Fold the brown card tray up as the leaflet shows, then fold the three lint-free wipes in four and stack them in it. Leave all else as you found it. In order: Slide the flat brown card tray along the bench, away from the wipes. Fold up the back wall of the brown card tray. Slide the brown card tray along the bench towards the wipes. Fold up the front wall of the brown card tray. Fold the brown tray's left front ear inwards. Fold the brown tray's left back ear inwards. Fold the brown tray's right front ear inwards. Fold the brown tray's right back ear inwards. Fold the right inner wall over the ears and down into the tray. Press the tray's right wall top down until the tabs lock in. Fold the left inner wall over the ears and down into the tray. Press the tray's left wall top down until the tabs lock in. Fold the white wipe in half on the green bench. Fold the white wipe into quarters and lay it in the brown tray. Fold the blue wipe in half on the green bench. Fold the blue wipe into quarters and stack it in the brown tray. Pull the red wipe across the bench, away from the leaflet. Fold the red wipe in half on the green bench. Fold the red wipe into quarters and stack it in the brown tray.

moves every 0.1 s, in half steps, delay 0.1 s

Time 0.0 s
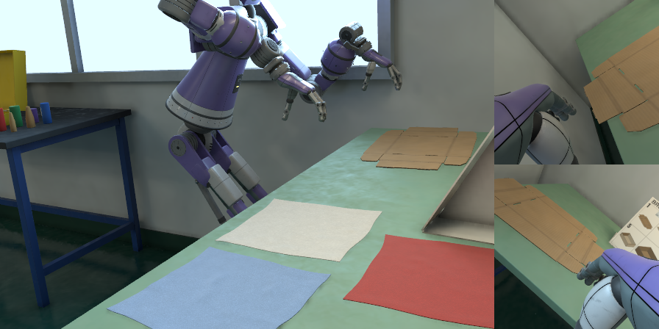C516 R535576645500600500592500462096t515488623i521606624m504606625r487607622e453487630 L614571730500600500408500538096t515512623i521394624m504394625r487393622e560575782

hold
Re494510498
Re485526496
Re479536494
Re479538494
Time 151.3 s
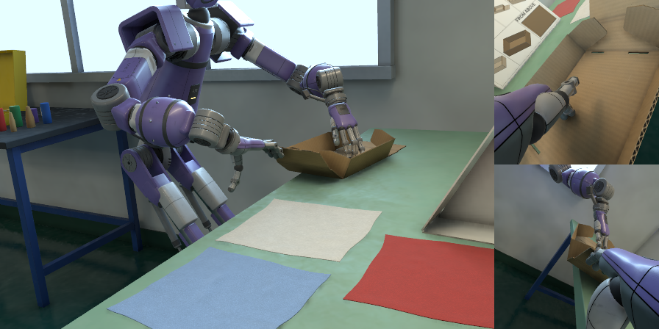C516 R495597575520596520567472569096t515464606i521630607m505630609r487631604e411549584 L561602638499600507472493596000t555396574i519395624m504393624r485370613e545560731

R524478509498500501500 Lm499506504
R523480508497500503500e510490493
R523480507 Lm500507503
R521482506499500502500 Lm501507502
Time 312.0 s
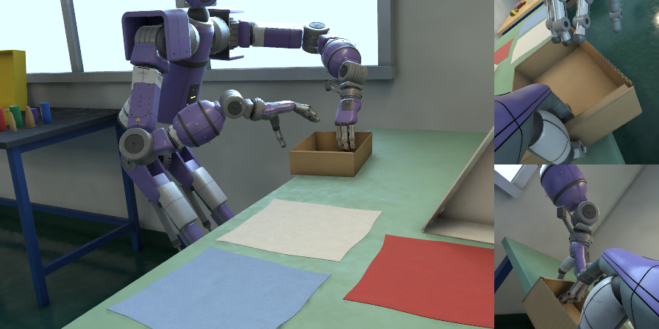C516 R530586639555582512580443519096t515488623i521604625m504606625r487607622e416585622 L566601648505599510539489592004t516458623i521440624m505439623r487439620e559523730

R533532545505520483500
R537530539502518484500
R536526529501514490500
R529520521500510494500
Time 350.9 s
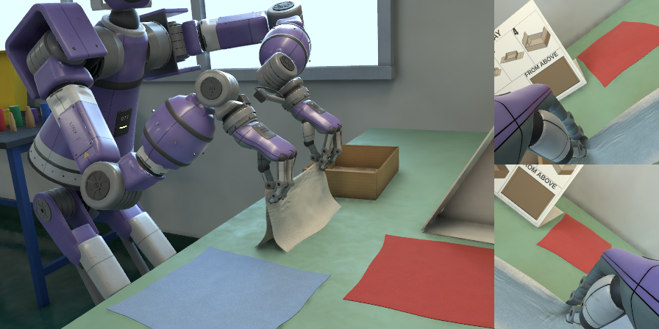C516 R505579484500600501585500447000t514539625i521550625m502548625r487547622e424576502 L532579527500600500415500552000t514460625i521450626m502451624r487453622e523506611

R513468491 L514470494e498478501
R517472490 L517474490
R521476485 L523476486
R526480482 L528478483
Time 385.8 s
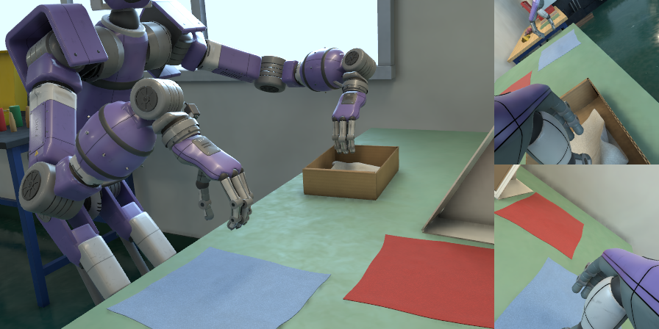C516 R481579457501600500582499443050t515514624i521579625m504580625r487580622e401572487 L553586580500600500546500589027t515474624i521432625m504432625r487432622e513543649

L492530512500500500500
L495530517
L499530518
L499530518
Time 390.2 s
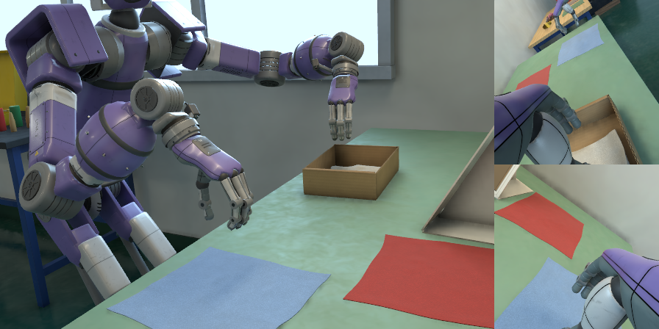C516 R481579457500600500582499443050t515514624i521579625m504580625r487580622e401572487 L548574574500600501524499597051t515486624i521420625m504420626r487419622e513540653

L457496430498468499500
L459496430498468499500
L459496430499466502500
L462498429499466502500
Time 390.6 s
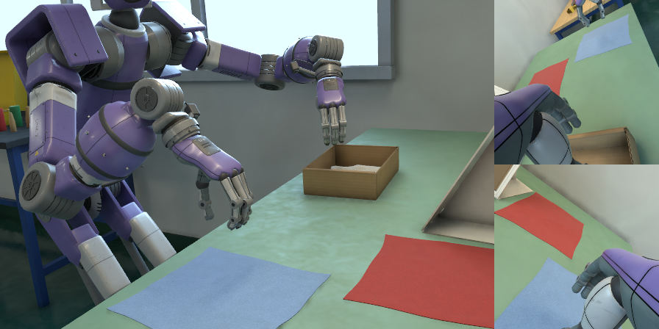C516 R481579457500600500582499443050t515514624i521579625m504580625r487580622e401572487 L539573560500600500502500600052t515487624i521420625m504420626r487419622e514542649

L464500430498468499500
L464500430498466499500
L463500431500466500500
L466502430500468500500
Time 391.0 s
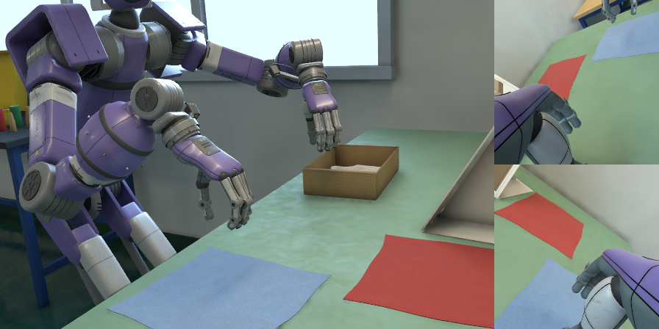C516 R481579457500600500582499443050t515514624i521579625m504580625r487580622e401572487 L531573545500600500477500597052t515487624i521420625m504420626r487419622e515546639

L464504428500468500500
L466506430500466500500
L467506433500466500500e495510422
L466506430498466499500
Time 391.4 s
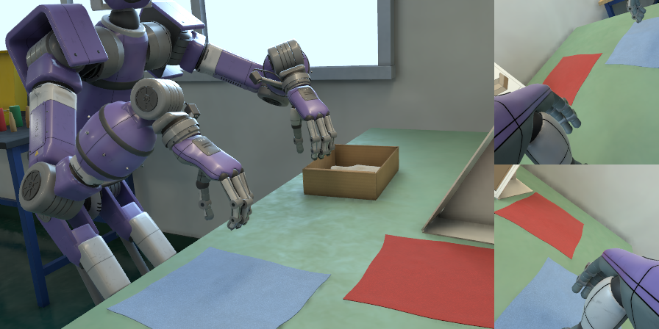C516 R481579457500600500582499443050t515514624i521579625m504580625r487580622e401572487 L524573530499600500455500589052t515487624i521420625m504420626r487419622e516550623

L468508431498468499500
L468510431500468500500
L469510433501468498500
L470508436501468498500
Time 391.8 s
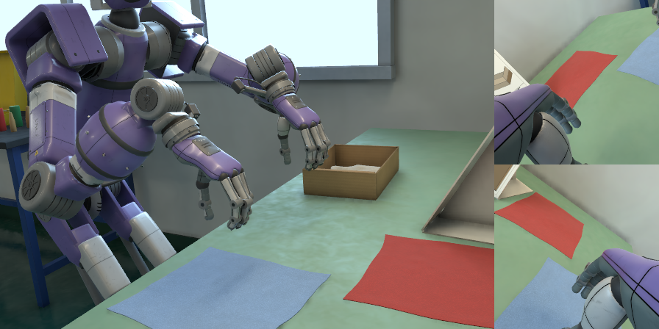C516 R481579457500600500582499443050t515514624i521579625m504580625r487580622e401572487 L517575516499600500435500576052t515487624i521420625m504420626r487419622e513552606

L473510442500472500500
L478508452500478500500
L485508467500484500500
L493504481
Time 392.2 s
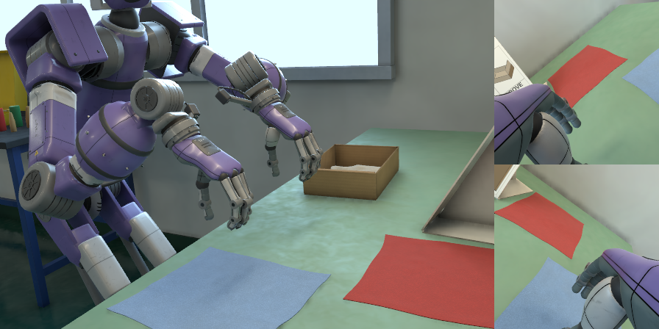C516 R481579457500600500582499443050t515514624i521579625m504580625r487580622e401572487 L512577504499600500421499562052t515487624i521420625m504420626r487419622e506553590

L498502493500496500500
hold
hold
hold
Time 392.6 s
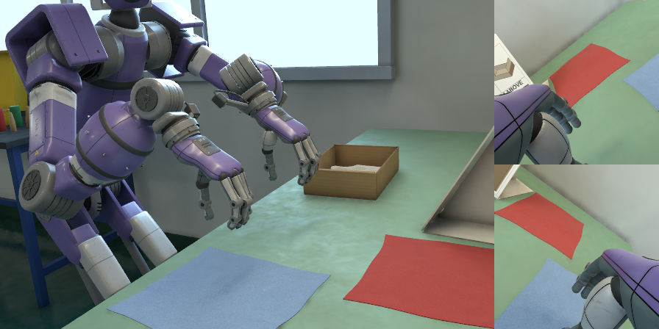C516 R481579457500600500582499443050t515514624i521579625m504580625r487580622e401572487 L511578501499600500418499558052t515487624i521420625m504420626r487419622e505552587

B500497500
B500491500
B500484500
B500478501
B500473501
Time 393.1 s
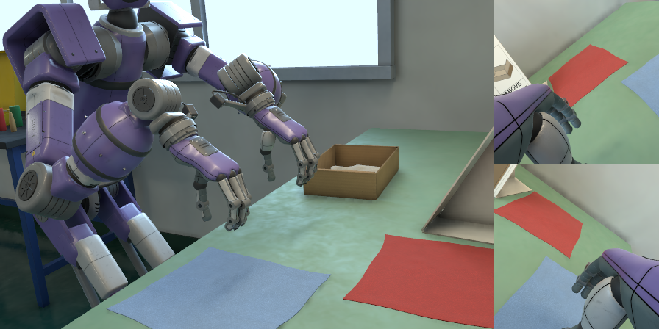C516 R480579455500600500582499443050t515514624i521579625m504580625r487580622e399572485 L509577499499600500418499558052t515487624i521420625m504420626r487419622e503552584

B500468501
B500466500
B500464500
B500463501
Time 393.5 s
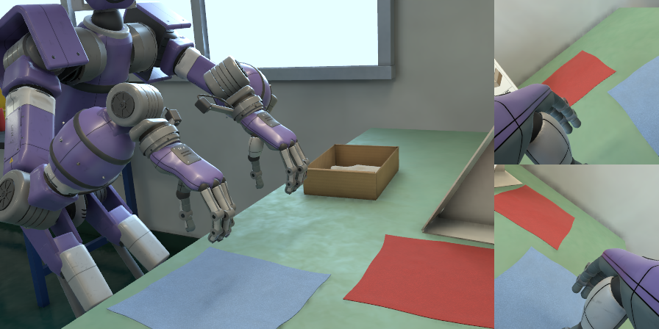C516 R473579444500600500582499443050t515514624i521579625m504580625r487580622e392572474 L503578488499600500418499558052t515487624i521420625m504420626r487419622e496552574

B500464501
B500466501
B500469501
B500474501
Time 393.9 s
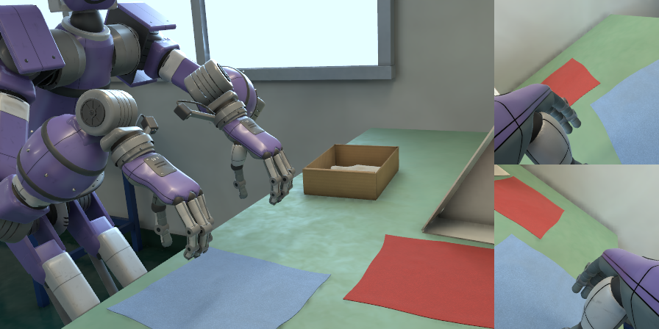C516 R465579431501600500583499444050t515514624i521579625m504580625r487580622e385572461 L495578476499600500418499558052t515487624i521420625m504420626r487419622e489552561

B500478500
B500484500
B500491500
hold
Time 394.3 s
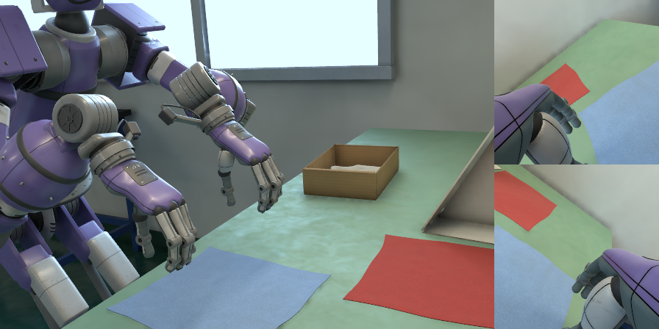C516 R460579423501600500583499444050t515514624i521579625m504580625r487580622e380572453 L490578468499600500418499557052t515487624i521420625m504420626r487419622e484552553

hold
hold
L500500500
hold
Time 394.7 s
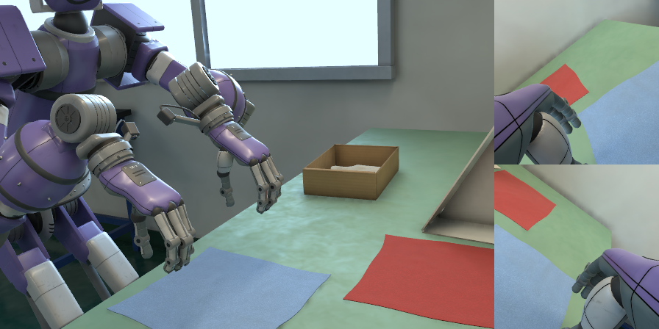C516 R460579423500600500583499444050t515514624i521579625m504580625r487580622e380572453 L490577468499600500418499557052t515487624i521420625m504420626r487419622e483552553

hold
hold
R502510499 L503510497
R503520497 L506520493
R505532495500502500500 L509532490
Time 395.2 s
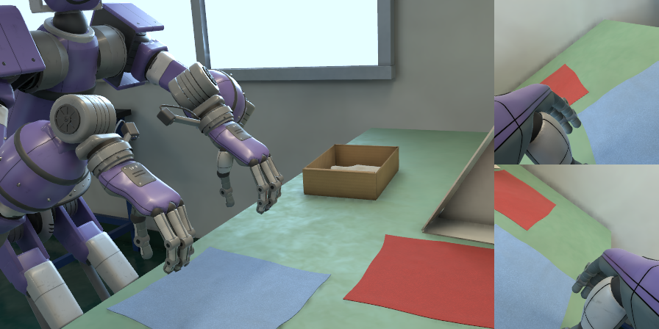C516 R460579423501600500583499444050t515514624i521579625m504580625r487580622e379572453 L490578467499600500418499557052t515487624i521420625m504420626r487419622e483553553

R507538496 L510540488500502500500
R507544496500502500500 L510548488
R507548496500502500500 L509552490
R505550497500504500500 L506552493
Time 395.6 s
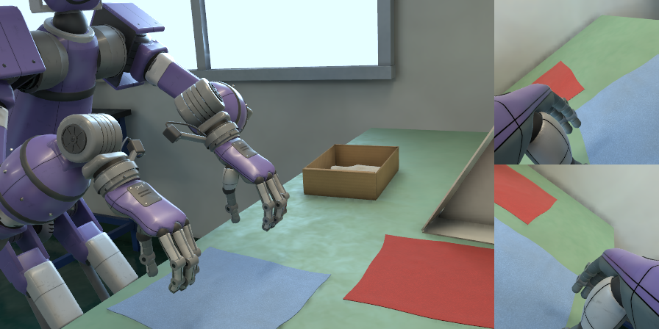C516 R462587422500600500582500443050t515514624i521579625m504580625r487580622e378574455 L492586465499600500419499558052t515487624i521420625m504420626r487419622e481555553

R502550499 L503552497
R500550500 L501550498499502498500
R500544500 L500548500
R500536500 L500538500e496508505
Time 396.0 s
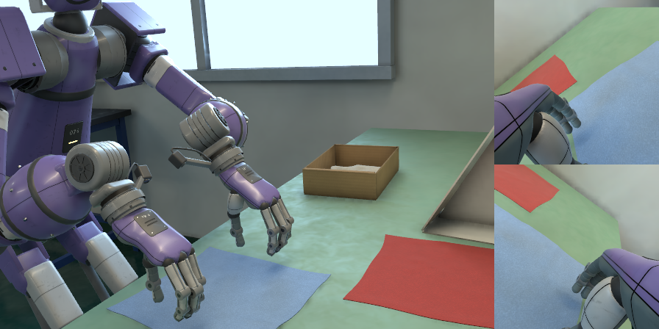C516 R462597422500600500581500441050t515514624i521579625m504580625r487580622e377576458 L493597464500600500419500559052t515487624i521420625m504420626r487419622e479559553

R500524500 L500528500
R500512500 L500514500
hold
R500500500
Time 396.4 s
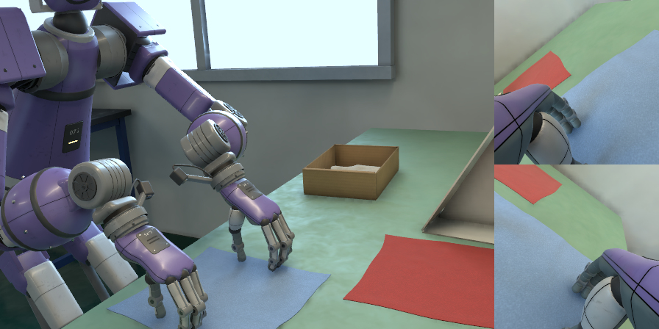C516 R462603422500600500581500441050t515514624i521579625m504580625r487580622e376578460 L493603464500600500419500559052t515487624i521420625m504420626r487419622e478560554

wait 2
R500504500 L500502500
R500506500 L500506500
R500508500 L500508500
R500508500 L500508500
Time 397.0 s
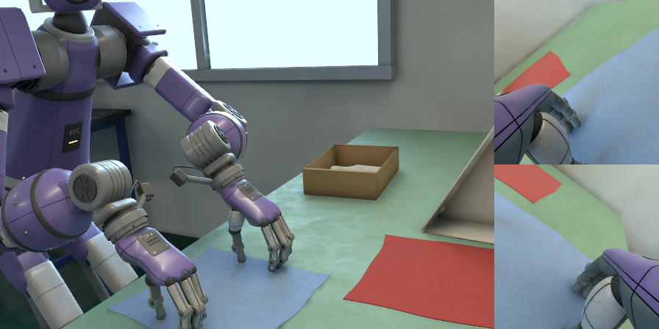C516 R462603422500600500581499441050t515514624i521579625m504580625r487580622e375578460 L493603464500600500419500559052t515487624i521420625m504420626r487419622e478561554

L500510500
Rt499500500 Lm500499500
L500508500
Rm501500500
hold
Rt499501500
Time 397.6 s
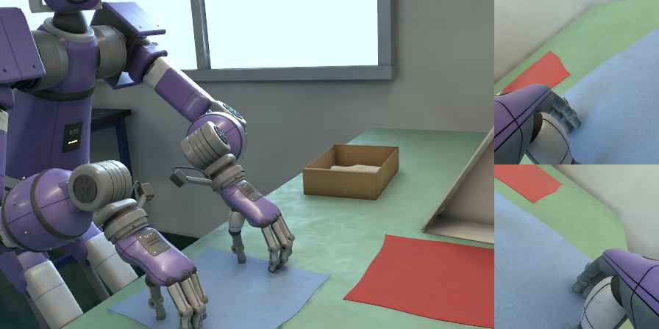C516 R462603422501600500581499441050t515514624i521579625m504579625r487580622e376578460 L493604464500600500419500559052t515487624i521420625m504420625r487419622e478561554

Lt500499500
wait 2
Rt500505500i500495500m500495500r500495500 Lt500495500i500505500m500504500r500505500
L500506500
Ri500495500r500495500 Li500505500m500504500r500505500
Rt500505500i500495500m499496500r500495500 Lt500495500i500505500m500504500r500505500
Ri500495500m499496500r500495500 Li500505500m500504500r500505500
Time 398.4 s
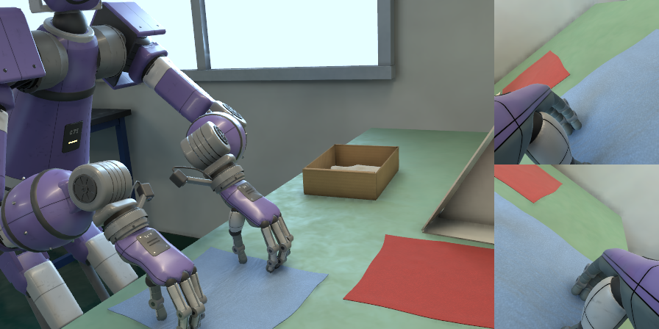C516 R462603422500600500581500441043t515516624i521574625m505575625r487575622e376578460 L493603464500600500419500559045t515484624i521424625m504424625r487424622e478561554

Rt500504500i500495500m500496500r500495500 L500508500t500496500i500505500m500504500r500505500
Rt500505500i500495500m500496501r500495500 Lt501496500i500505500m500504500r500505500
Ri500495500m500496501r500495500 Lt501495500i500505500m500504501r500505500
Rt500505500i500494500m500495500r500495500 L501508502i500505500m500504501r500505500
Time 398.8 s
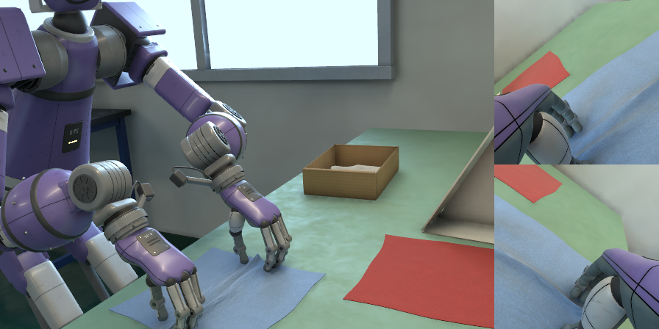C516 R462603422500600500581500441035t515519624i521569626m504570625r487569622e376578460 L493603464500600500419501559037t514481624i521429625m504429625r487430622e478561554

Rt500505500i500494500m500495500r500495500 Lt501495500i500505500m500504500r500505500
Rt500505500i500494500m500495500r500495500 Lt500495500i500505500m500505500r500505500
Rt500506500i500494500m500495500r500495500 Lt500495500i500505500m500505500r500506500
R500506500t500506500i500494500m500495500r500495500 Lt500495500i500506500m500505500r500506500
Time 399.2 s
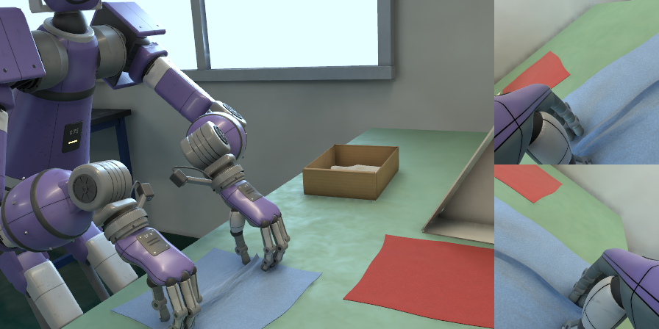C516 R462603422500600500581499441024t515523625i521562626m504564625r487562622e376578460 L493603464500600499419501559027t515476624i521435626m504434625r487437622e478561554

Rt500506500i500494500m500495500r500495500 Lt500495500i500506500m500505500r500506500
Rt500506500i500493500m500495500r500495500 Lt500494500i500506500m500505500r500506500
R500508500t500506499i500493499m500495500r500495500 Lt500494500i500506500m500505500r500506500
Rt500506499i500493498m500495500r500495500 Lt500494500i500506500m500505500r500506500
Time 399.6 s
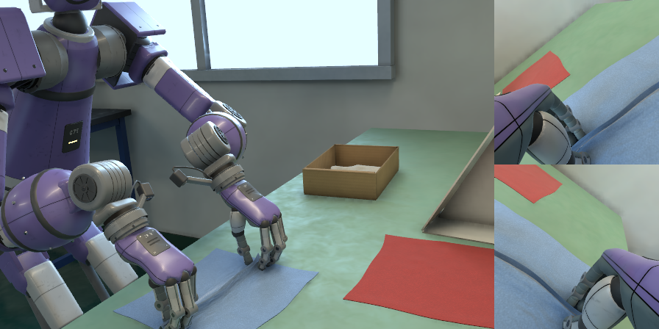C516 R462603422501600500581499441012t515529625i521555626m504557625r487556622e376578460 L493603464500600499419501559015t515471625i521442626m504441625r487444622e478561554

Rt500506500i500494498m500495500r500494500 Lt500494500i500506500m500505500r500506500
Rm500496500r500494500 Lt500494500i500506499m500505500r500505500
Rt500503500m500496500 Lt500494499i500506498m500505500
Ri500498499 Lt500493499m500505500
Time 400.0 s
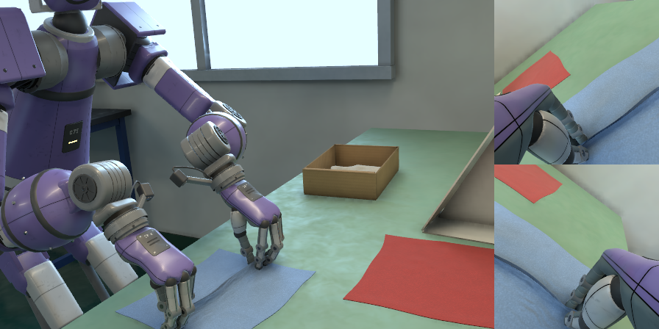C516 R462603422501600500581499441001t515534625i521549625m504551625r487549622e376578460 L493603464500600499419501559002t515465625i521448626m504447625r487452622e478561554

Rt501515495i499493497m500497498 L502508501t500498500m500505500
Rt503528489i498486494m501494496 Lt501485495i499508497m500503498
Rt505536482i498480490m501491494 Lt503472488i498516493m501506496
Rm501491495 Lt505462481i498522490m501509494
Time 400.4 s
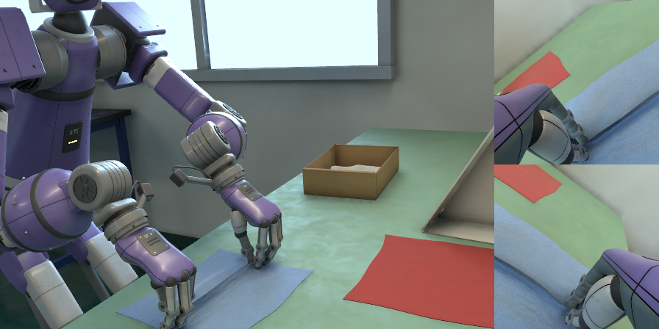C516 R462603422500600500581500441000t515536624i522549625m504549625r487547622e376578460 L493603464500600500419500559000t515464625i521449626m504451626r487453622e478561554

hold
R499506498
Rt505534483i498479490 Lt505463481i497522489m501509495
hold
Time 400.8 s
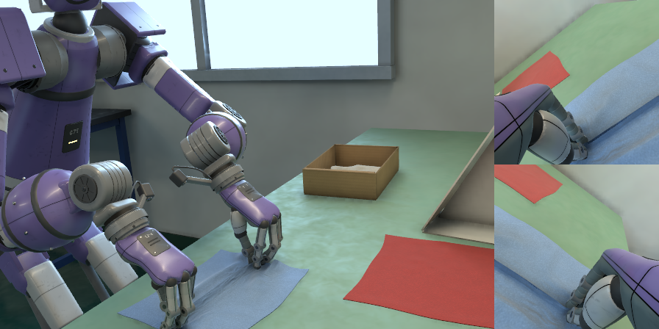C516 R463603422501600500581499441000t514538624i521550625m505549624r487547622e375578460 L493603464500600499419501559000t514463625i521450626m504451625r487453622e478561554

R499508498m500490495
L501508502
Ri497478489
Rt506535483
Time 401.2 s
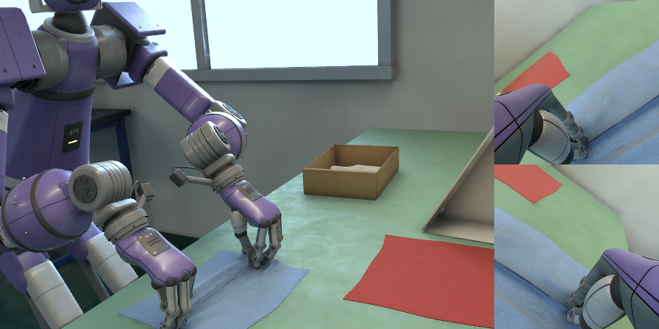C516 R462603422501600500581499441000t514538624i522549625m502548625r487547622e375578460 L493603464500600499419501559000t515463625i522450626m504451625r487453622e478561554

hold
Rm503490495
Rt505536482
R499506498
hold
L501510502
R499508498
L501508502
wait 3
R499500498 L501502502
R499492498 L501494502
R501480498 L502482501
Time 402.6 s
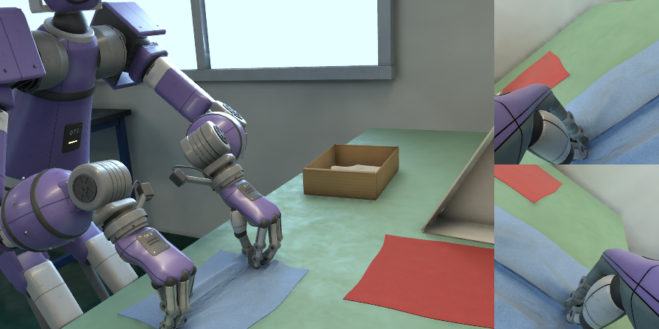C516 R462603422500600500581500441000t514538624i522550625m502548625r487547622e375578460 L493603464500600500419500559000t515462625i522450626m504451625r487453622e478561554

R501468498 L502470501
R498462499 L502462501
R498460499 L502462501
R501460498 L502462501
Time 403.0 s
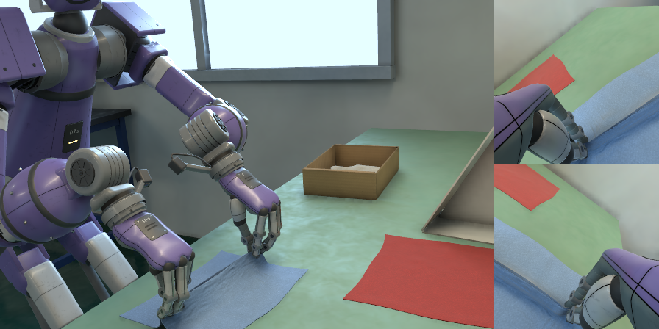C516 R462597422501600500581499441000t514538624i522550625m502548625r487547622e376577459 L493597464500600500419500559000t515462625i522450626m504451625r487453622e479559554

R501460498 L500462500
R501460498 L500462500
R501458498 L502460501
R504456499500498500500 L504458501500498500500
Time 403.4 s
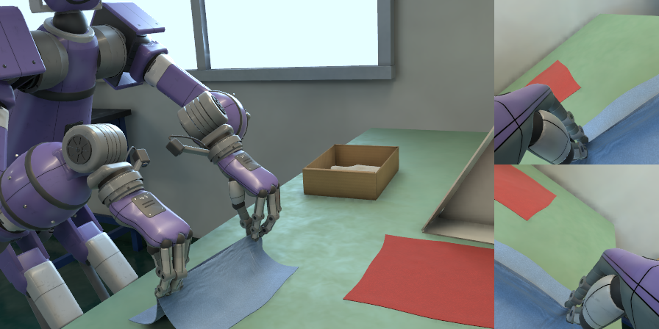C516 R463588422500600500581500441000t514538624i522550625m502548625r487547622e379574456 L493589464500600500419500559000t515462625i522450626m504451625r487453622e480557553

R508454500 L506456502e512476493
R511456499 L508458502
R513458499 L512458501502498501500
R514466502501498502500 L512466503
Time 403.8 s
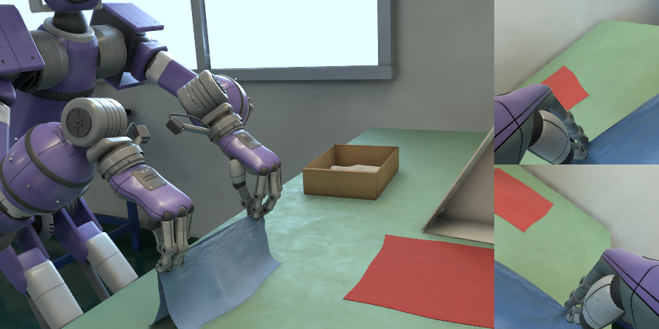C516 R465578422501600500581499442000t514539624i522550625m502548625r487547622e384570452 L495579464500600500418500558000t515462625i522450626m504451625r487453622e483551551

R516472502 L513468504
R518478503500498500500 L515476506500498500500
R518482503 L517482505
R519486505500498500500 L519486507500498500500
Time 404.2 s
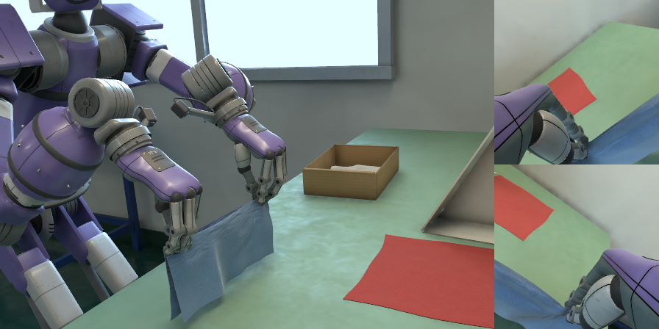C516 R468574422500600500582500443000t514539624i522550625m502548625r487547622e388568451 L497574465500600500418500557000t515462625i522450626m504451625r487453622e484549551

R524486509500496500500 L520486510
R528488512 L523486513500498500500
R530488513 L527488516500498500500
R531490515500498500500 L530490519500498500500
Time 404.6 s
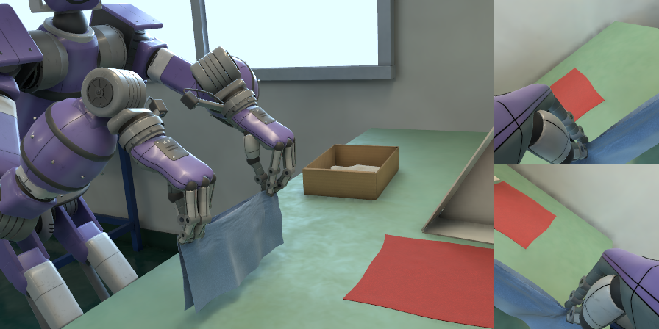C516 R473571424500600500583500444000t514539624i522550625m502548625r487547622e393566450 L502571467500600500417500556000t515462625i522450626m504451625r487453622e486547552

R535490516 L532490519500498500500
R538492519500498500500 L534490520
R538494519500498500500 L537492523500498500500
R542494522 L539492525500496500500
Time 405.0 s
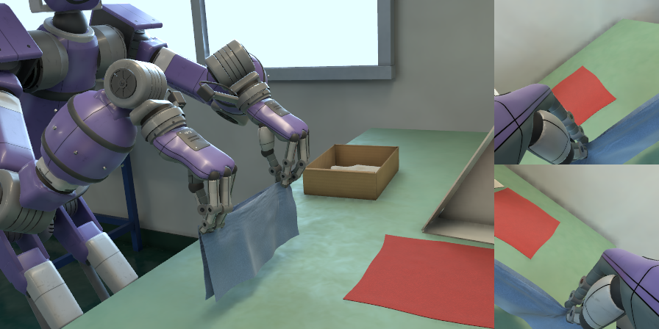C516 R480569428500600500584500445000t514539624i522550625m502548625r487547622e400564451 L508569471500600500416500555000t515462625i522450626m504451625r487453622e488546555

R542494522498498499500 L540494526e516490525
R543496523500496500500 L540496526
R540496522 L539498525500498500500
R534498518 L531500521
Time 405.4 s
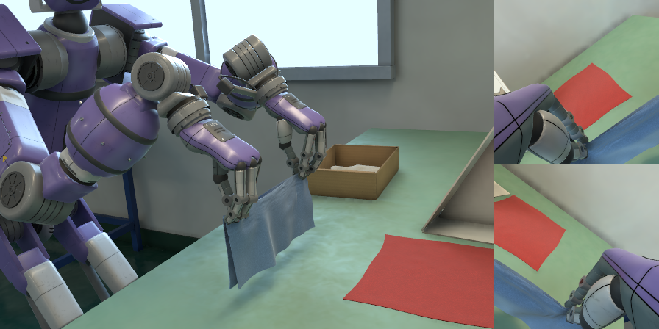C516 R489568432499600500585501447000t514539624i522550625m502548625r487547622e407562454 L516568476500600500415500553000t515462625i522450626m504451625r487453622e491545560

R525500513 L524500517
R512502508 L514500510
R504500501
hold
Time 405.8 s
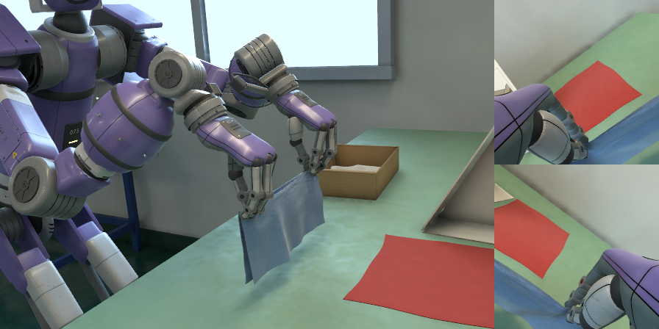C516 R494568435500600500585501447000t514539624i522550625m502548625r487547622e411561455 L521568479499600500415500553000t515462625i522450626m504451625r487453622e492545563

hold
L500500500
hold
hold
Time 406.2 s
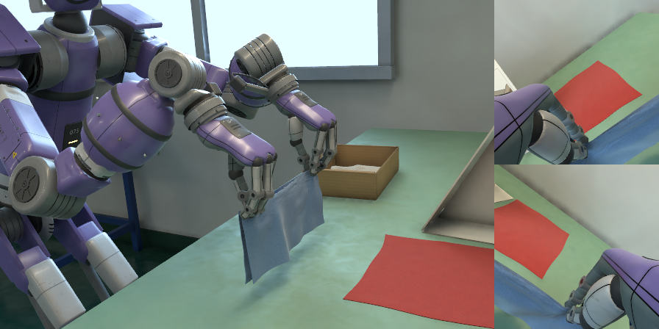C516 R494568435500600500585500447000t514539624i522550625m502548625r487547622e411561455 L521568479500600500415500553000t515462625i522450626m504451625r487453622e492545563

hold
B501504500
B502510500
B504517500
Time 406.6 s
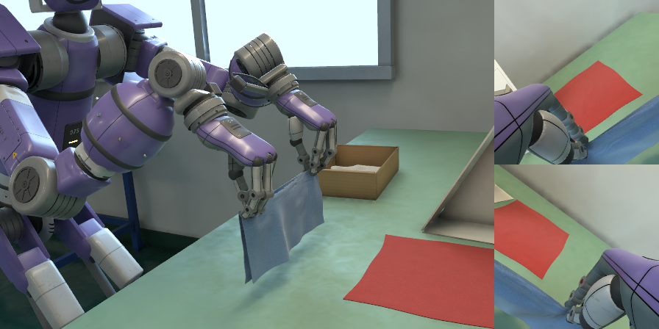C516 R494568435500600500585500447000t514539624i522550625m502548625r487547622e412561456 L521567479500600500415500553000t515462625i522450626m504451625r487453622e492545563

B505524501
B506529501
B507533501
B508535500
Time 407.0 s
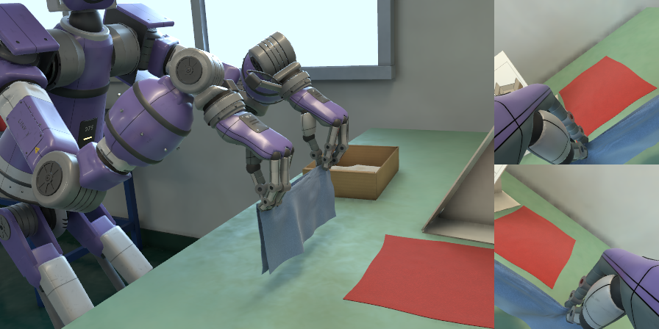C516 R502568443500600500585500447000t514539624i522550625m502548625r487547622e418561462 L529568487500600500415500553000t515462625i522450626m504451625r487453622e499545570

R500500500 B508535500
B507534501
B506531501
B506527501
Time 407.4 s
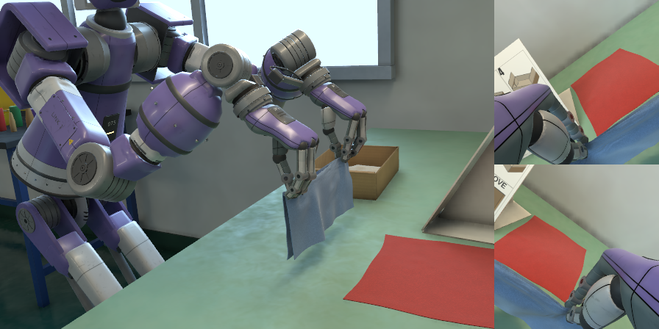C516 R512568454500600500585500447000t514539624i522550625m502548625r487547622e429561473 L539568498500600500415500552000t515462625i522450626m504451625r487453622e509545581

B505521500
B503514500
B501507500
hold
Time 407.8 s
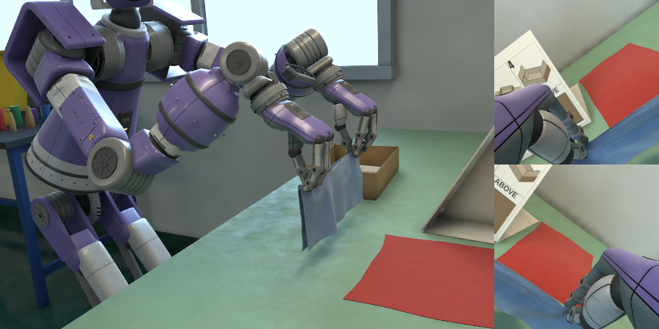C516 R518568460499600500585501447000t514539624i522550625m502548625r487547622e435561480 L545568504499600500415500552000t515462625i522450626m504451625r487453622e516545588

hold
hold
hold
hold
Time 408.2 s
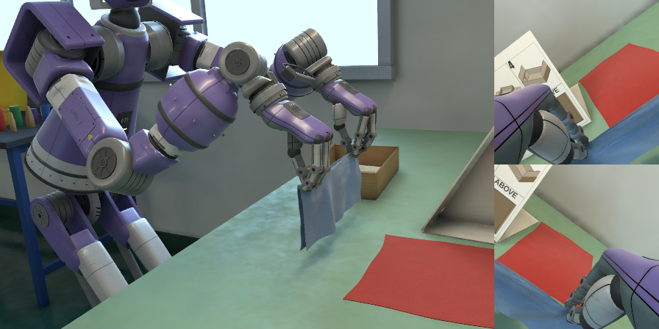C516 R518568460500600500585500448000t514539624i522550625m502548625r487547622e436561480 L545568504500600500415500552000t515462625i522450626m504451625r487453622e516545588

hold
hold
R500500500 L500500500
hold
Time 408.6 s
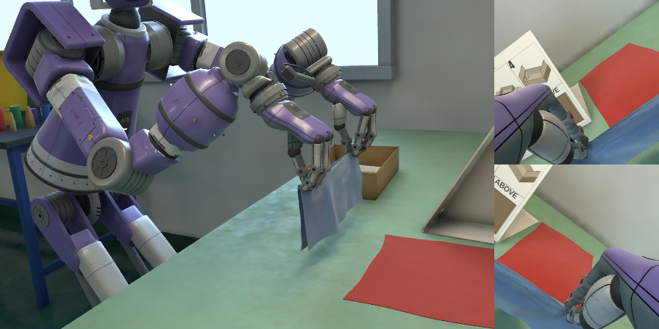C516 R518568460500600500585500448000t514539624i522550625m502548625r487547622e436561480 L545568504500600500415500552000t515462625i522450626m504451625r487453622e516545588

hold
hold
hold
hold
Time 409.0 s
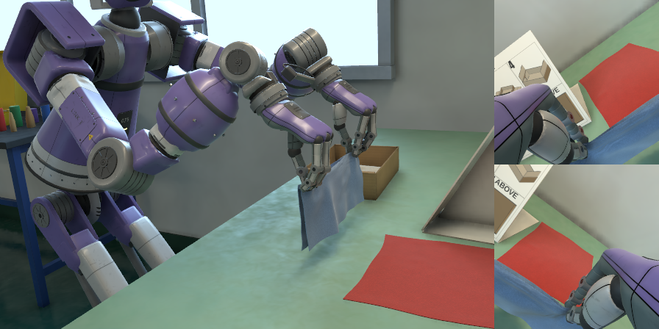C516 R518568460500600500585500448000t514539624i522550625m502548625r487547622e436561480 L545568504500600500415500552000t515462625i522450626m504451625r487453622e516545588

hold
hold
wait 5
R498506501 L498508501
R493514504499500498500 L495514505499500498500
